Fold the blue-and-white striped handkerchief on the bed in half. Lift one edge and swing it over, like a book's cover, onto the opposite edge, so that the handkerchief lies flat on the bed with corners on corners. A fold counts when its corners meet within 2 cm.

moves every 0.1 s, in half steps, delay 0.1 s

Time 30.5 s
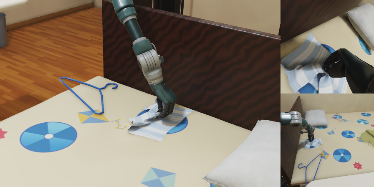C526 R526688588479597510590523462000t516547623i521559624m505554626r488552622l472555610e479579641

R524508487497498500500
R513504496
hold
hold
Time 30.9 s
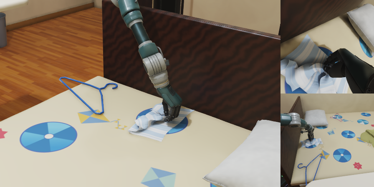C526 R530690586479597508590522463000t516547623i521559624m505554626r488552622l472555610e485583641

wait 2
Rt503524487i499488496m500491496r500501500l500501500
Rt501508495i499495499m500498498r500506500l500505500
Rt499490500i499502500m499507499r500508500l501506500
Rt499483502i500504501m500510500r500508500l501507500
Rt498482502i500505501m500511500r500507500l500506500
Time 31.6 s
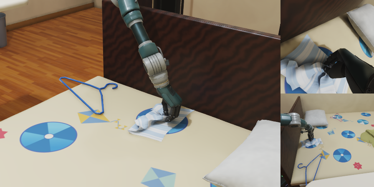C526 R530690586479598508590522462000t516545622i521560624m504555625r488557621l473559609e485583641

Rt499490501i500503501m500505500l499506500
Rt500497500m500501500
hold
R496484501499508499500t500501500
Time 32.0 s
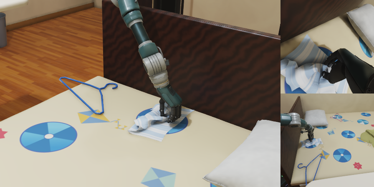C526 R530690586479598508590522462020t515529624i521564625m504564625r488564621l472566610e485583641

R490458501496520493500
R472448503494530489500
R453460507494532489500
R436478509494532489500
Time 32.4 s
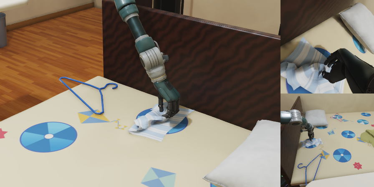C526 R526682586486599508584516448019t515530624i521564625m504564625r488564622l472567610e475573640

R431488509494532489500
R428494509494532489500
R429496508494532489500
R435508508494532489500
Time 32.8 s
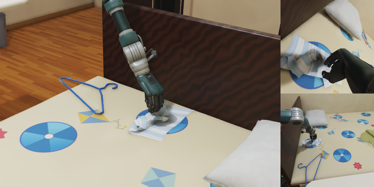C526 R512680587496600506570507429019t515530624i521564625m504564625r488564622l472567610e462569645

R448524507494532489500
R466528505497524491500
R484516504497512497500
hold
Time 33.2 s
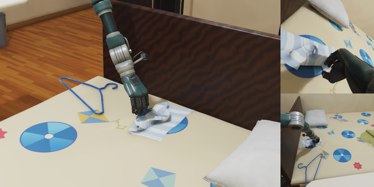C526 R502684588504600504556501417019t515530624i521564625m504564625r488564622l472567610e457573649

hold
hold
hold
R499514496499502501500
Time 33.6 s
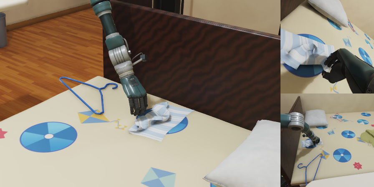C526 R502685588504600503555500416019t515530624i521564625m504564625r488564622l472567610e457573649

R499528493499504504500
R500532497
R501522499
R499514501
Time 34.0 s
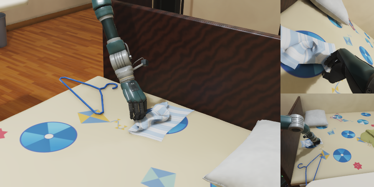C526 R501690587503600502554501416019t515530624i521564625m504564625r488564622l472567610e459577649

R500506503
R501502501
hold
hold
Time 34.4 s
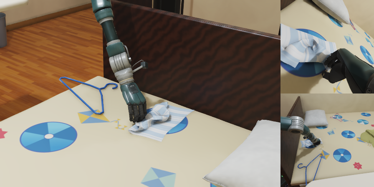C526 R501692587503600502553500415019t515530624i521564625m504564625r488564622l472567610e459580649

hold
R506498497
R510500490
R514500483
R516498479
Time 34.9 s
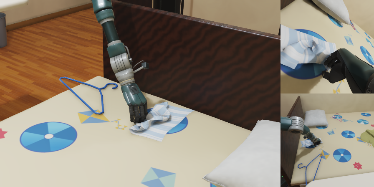C526 R503692585503600502553500416018t515530624i521563625m504564625r488564622l472567610e461581649

R517496477
R516498479
R511498489
R504498496
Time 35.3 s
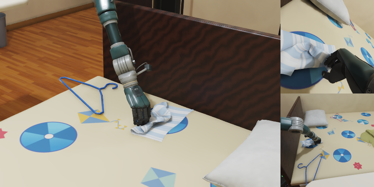C526 R506692580503600502554500416018t515530624i521563625m504564625r488564622l472567610e464583648

hold
hold
hold
R503480500497496500500t500497500i500503500m500503500r500503500l500502500
R503464494497492500500i500504500
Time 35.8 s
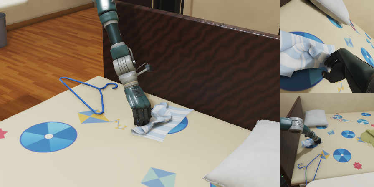C526 R506692580503600502554500416019t515530624i521564625m504564625r488564622l472567610e465583648

R504468479496492501500i500502500m500502500r500502500
R510488468496492501500
R510510470496490501500
R504524482497492503500
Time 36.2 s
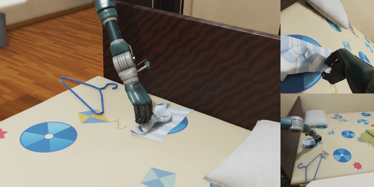C526 R507687576502600499558498419024t515527624i521567625m504567625r487567622l472569610e464582648

R500526494499496501500
R500518503
R483508517
R467500529
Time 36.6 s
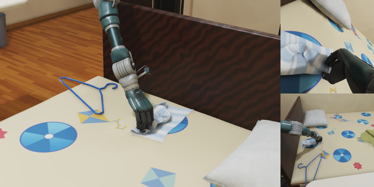C526 R507692573502600499561498421024t515527624i521566625m504567625r487567622l472569610e468591650

R456500538
R454500539
R454502539i500498500
R459502538
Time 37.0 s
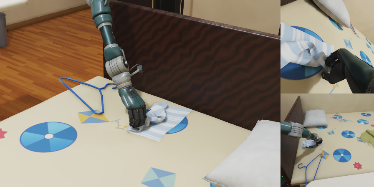C526 R498692580502600498561497421025t515527624i521568626m504567625r487567622l472569610e456588655

R474502525
R490502513
R499502504i500496499
hold
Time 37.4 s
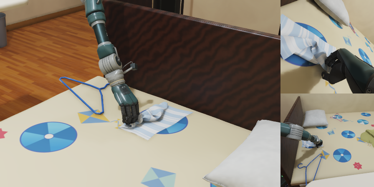C526 R493692584502600498561497421025t515527624i521568626m504567625r487567622l472569610e453588657

Ri500495499
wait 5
R501500501t500502500i500495499m500497500r500497500l500496500
R504498499t500504501i500494500m500496501r500495500l500494500
R506498497t500504500m500496500r500495500l500494500
R506496497t500504500i500495500m500495500r500495500l501494500
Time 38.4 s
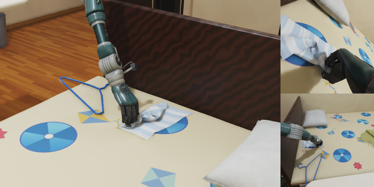C526 R493692584502600498561497421020t515529624i521563625m504564625r487564622l472565610e453588657

R506496497t500505500i500494500m500495500r500495500l501494500
R506494497i500494500m500495500r500495500l500494500
R504492499t500505500i500494500m500495500r500495500l500494500
R504490499t500505500i500493500m500495500r500495500l500494500
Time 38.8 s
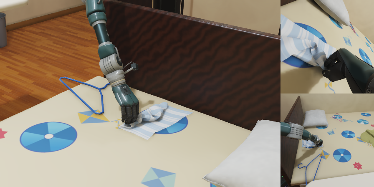C526 R494692583502600498561498421007t515535625i521556626m504557625r487557622l472556610e454587656

Rt500505500i500493499m500495500r500495500l500494500
Rt500506500i500493498m500495500r500495500
Rt500507499i500494498m500494499r500495500
Rt500504499m500493499r500495500
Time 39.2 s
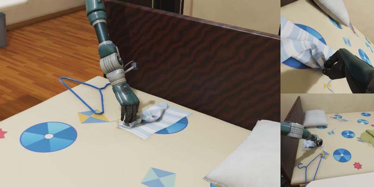C526 R494691582502600498561498421000t515537625i522552626m504553626r487552622l472550610e454586655

Rt501517494i498491497m500495497
Rt503530487i497484493m501492495
Rt505540480i497479490m501490493
Rm501489494
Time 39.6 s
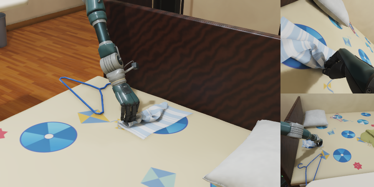C526 R494691582502600498561498421000t515537626i521551626m504552626r487547622l472550610e454586655

Rt505538481
hold
hold
hold
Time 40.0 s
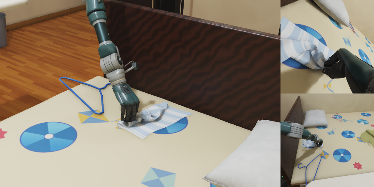C526 R494691582502600498561498421000t515538625i522551626m503552626r487547622l472549610e454586655

hold
hold
hold
hold
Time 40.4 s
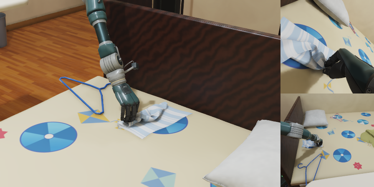C526 R494691582502600498561498421000t514538625i522551626m503553626r487547622l472549610e454586655

hold
hold
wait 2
R503492500
R504482499
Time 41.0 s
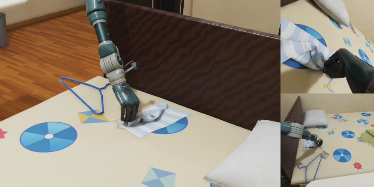C526 R494691582502600498561498421000t515539625i522551626m503552626r487547622l472549610e454586655

R507472496499498501500
R510470496e496482496
R509478497
hold
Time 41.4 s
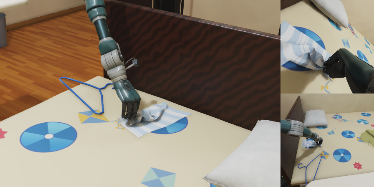C526 R495686581501600498562498422000t515541625i522552626m503551626r487547622l472549610e453582654

hold
hold
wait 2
R500510503499502499500
R497522503
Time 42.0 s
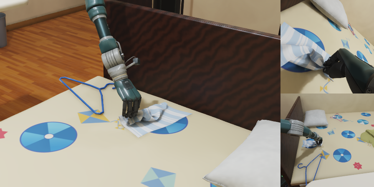C526 R496685581501600498562498422000t515541625i522552626m503551626r487547622l472549610e453581654

R499526504
R500518503
R503510503501500499500t503526488i497485493m501494496r500503500l500502500
Rt501509496i499499499m501501498r500507500l500507500
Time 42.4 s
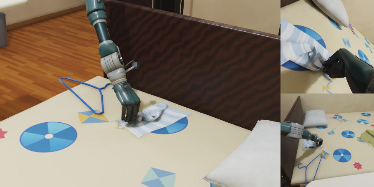C526 R495690581502600497561497421000t515541625i522552626m503551626r487547622l472549610e454587656

Rt501496499i500505499m501506499r500508500l500508500
Rt501494500i501505499m501506500r500507500
Rt500493501i500505499m500506501r500506500l500506500
Ri500502500m500502501
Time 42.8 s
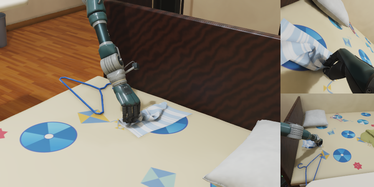C526 R495691581503600498561497421003t515538624i521556625m504557625r487555622l472557610e454588656

Rt500499500
Rm500499500
R501494501
R501492501
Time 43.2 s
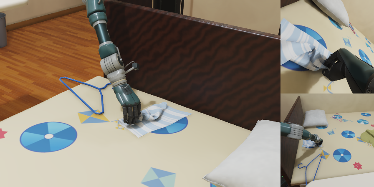C526 R495691581503600498561497421008t515535624i521559625m504559626r487559622l472561610e454588656

R501490501
R501488501
hold
hold
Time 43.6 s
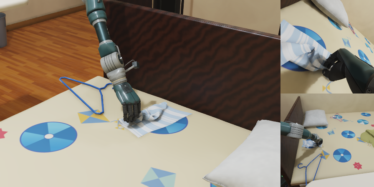C526 R495689581502600498561497421008t515535624i521558625m504559626r487559622l472561610e454586655

hold
R503490503499500501500
R503482503
R501484501500500503500
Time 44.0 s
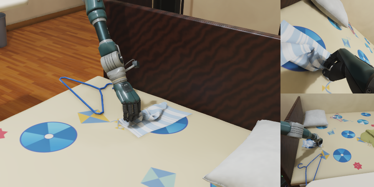C526 R495688581502600498561497421008t515535624i521558625m504559626r487559622l472561610e454585655

hold
hold
hold
R501496504t500502500i500498500m500497500r500497500l500496500
R500496506499500499500t500505500i500495500m500494500r500495500l500494500
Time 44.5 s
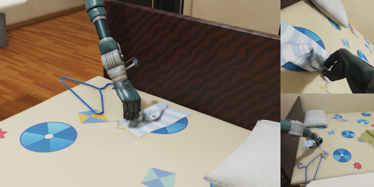C526 R495687581501600498561498421008t515535624i521558625m504558626r487559622l472561610e454583654

R499496504r500495500l501494500
Rt500504500i500495500m500494500r500494500l501493499
R504490499t500504500i500495500m500494500r500494500l500494499
R509482497t500505500i500494499m500494499r500494500l500495500
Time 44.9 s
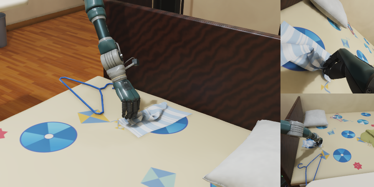C526 R495687582502600498561497421000t515540625i521554626m504551626r487552622l472552609e453583655

R513474490t500506499i500493498m500496499
R514472489t500505499i500496499m500498499
R511480492t501516494i499490496m501494497
Rt503529487i498483493m501491495
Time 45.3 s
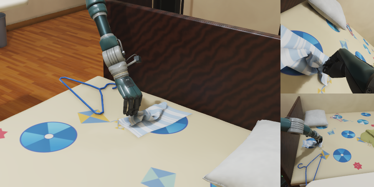C526 R497682580502600497561497421000t515539626i522552626m504549627r487547622l472549609e454579653

Rt504536481i497479490m501488493
hold
hold
hold
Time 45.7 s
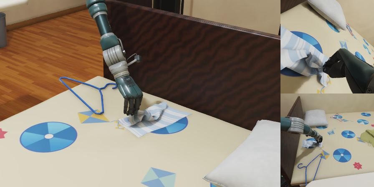C526 R497682579502600498561497421000t515542625i522550625m505549626r487547622l472549609e454578652

hold
R484470504
R466442508499500501500
R452432514497500503500
R449440519499500504500
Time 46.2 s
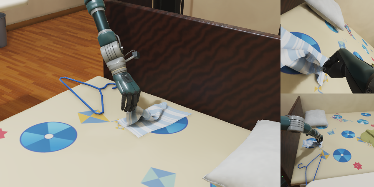C526 R494676580501600497561497421000t515542625i522550626m505549626r487547622l472549609e450573653

R443450525
R445458529499500501500
R463476522
hold
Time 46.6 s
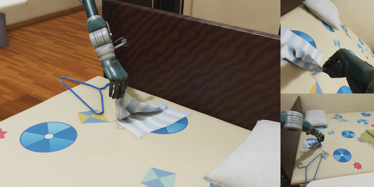C526 R481665585499600495561497421000t516542625i522550626m505549626r487547622l472549609e439562661

hold
hold
R503498503
hold
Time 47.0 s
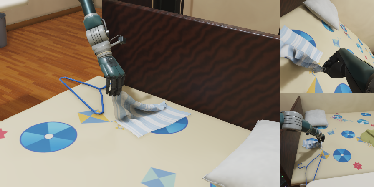C526 R480665586499600496562497421000t516542625i522550626m505549626r487547622l472549609e439562661

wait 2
R517496472497502506500
R534496441496504510500
R547500425493504510500
R546514432493504510500
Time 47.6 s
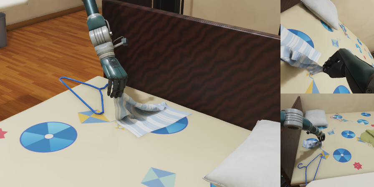C526 R485665577495600494560498420000t516542625i522550626m505549626r487547622l472549609e449561652

R546528441490506510500
R548540449490506510500
R546552458493506510500
R543562466493504510500
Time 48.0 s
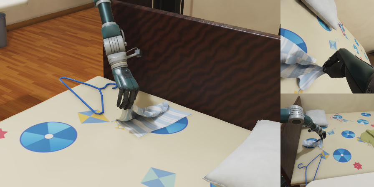C526 R494672565488599489557497418000t516542625i522550626m505549626r487547622l472549609e467567643

R536568473491504508500
R531570480491504508500
R521556487494504506500
R514538494496502504500
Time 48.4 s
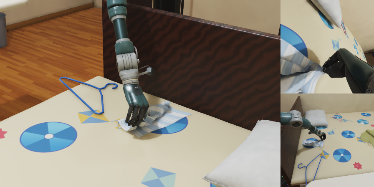C526 R500685559483597485555497417000t516542625i522550626m505549626r487547622l472549609e478579641

R503518500
hold
hold
hold
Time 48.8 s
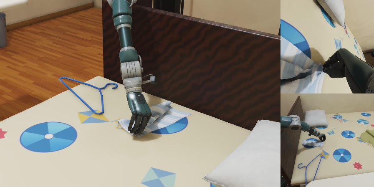C526 R501690558481597484555497416000t516542625i522550626m505549626r487547622l472549609e483587643

hold
hold
hold
R503496506
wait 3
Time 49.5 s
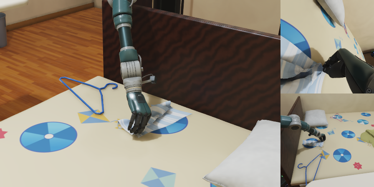C526 R501690558481597484555497416000t516542625i522550626m505549626r487547622l472549609e483586642

R503498503497502497500t503530484i497483492m500491494r500502500l500502500
R504498501492504494500t501514493i499495497m499500497r500507500l499505500
R504498501489506494500t500494499i499509500m500510499r500514500l499514500
R506498500487506496500t499486501i499514501m501511500r500511500l500512500
R511498494487504496500t500484502i498514500m501514501r500508499l500509500
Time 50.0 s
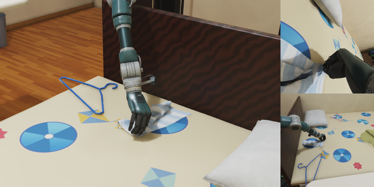C526 R502690558484597480552491415000t515543623i522554626m503553625r487554622l472555609e482586643

R516500490487504496500t500490501i499507500m500508501r500506500l501506500e503528511
R517500489487506496500t500497500i500501499m500503500e504530513
R516492490487504496500
R518468502497496494500t500501500
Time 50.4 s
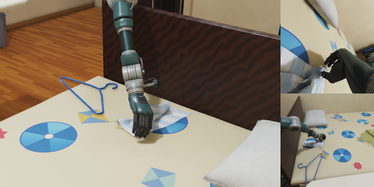C526 R504691555486595472548482414021t515528625i521565626m504565626r487564622l472566609e483590644

R520444514509486492500
R528444528514482492500
R538462544517482492500
R548480554518482493500
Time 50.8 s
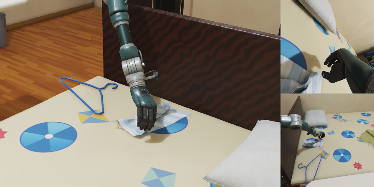C526 R509682557493596474554482418020t515529625i521564625m504564625r487565622l473566609e476582643

R549490556517482494500
R546498558517482494500
R542498554517484494500
R527498536511490497500
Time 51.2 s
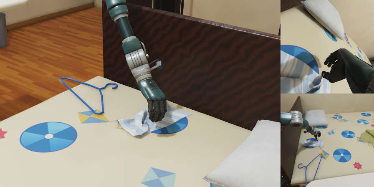C526 R519680569500599485563489423020t515529625i521564625m504564625r487565622l473566609e472576642

R511496514504496499500
hold
hold
hold
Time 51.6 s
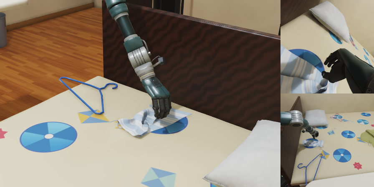C526 R522680573502600490567492426020t515529625i521564625m504564625r487565622l473566609e472575642

hold
R501500501
hold
R501500501
hold
